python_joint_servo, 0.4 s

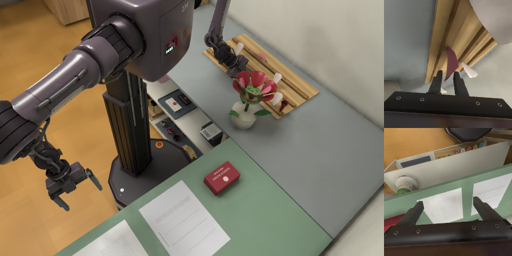R joints -42 102 -81 118 59 -10 105, 70 -449 899, 42 0 -91, 42 89 19, 110. L joints -2 78 -87 98 55 -28 47, 285 479 830, 73 28 -63, 9 87 49, 24. Torso joints 856. Base. Camera 510 -612 1822, -25 54 -81, 85 52 8
right.servo_j([-0.728, 1.784, -1.417, 2.067, 1.037, -0.179, 1.825])
right.gripper.move(0.110)
left.servo_j([-0.039, 1.366, -1.521, 1.718, 0.963, -0.489, 0.825])
left.gripper.move(0.024)
torso.move(0.856)
base.move(0.000, 0.000, 0.000)

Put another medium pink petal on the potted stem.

left.servo_j([-0.038, 1.366, -1.519, 1.720, 0.959, -0.496, 0.827])
left.gripper.move(0.000)
